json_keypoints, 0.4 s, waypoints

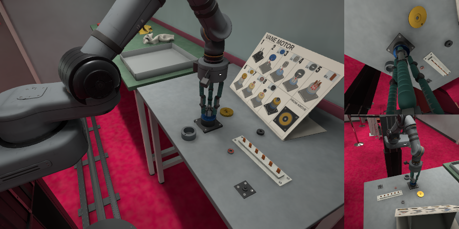R 595 43 78, 0 0 -100, 99 -12 0, 34. Base. Camera 209 -477 535, 32 73 -60, 90 -43 -5
{"arm": {"points": [594.9, 43.2, 198.3, 567.7, 46.7, 78.4, 621.6, 40.0, 78.3]}, "base": [0.0, 0.0, 0.000]}

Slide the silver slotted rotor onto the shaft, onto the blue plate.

{"arm": {"points": [594.9, 43.2, 190.7, 572.2, 46.1, 70.8, 617.2, 40.5, 70.7]}, "base": [0.0, 0.5, 0.000]}
